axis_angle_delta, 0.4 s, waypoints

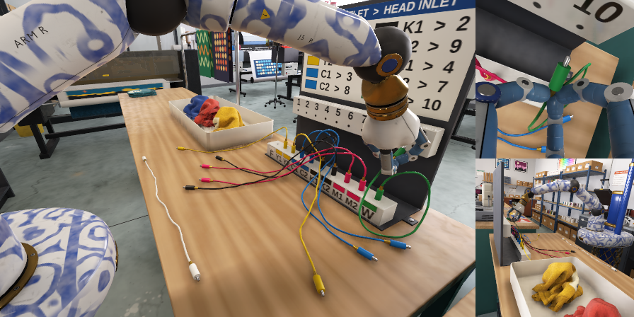R 775 -109 957, 52 0 -86, -10 -99 -6, 2, tips 0 -14 132, 9 5 131, -2 2 132. Base. Camera 289 -339 1190, 41 80 -44, 88 -47 -3

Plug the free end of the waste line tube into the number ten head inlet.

position: 1.6 0.0 -0.7; rotation: 0.04 -0.81 -0.58 1.6; gripper: 0.0; thumb: 0.0 0.6 -0.4; index: -0.5 -0.3 -0.3; middle: 0.7 -0.5 -0.5
base: 0.0 0.0 0.0
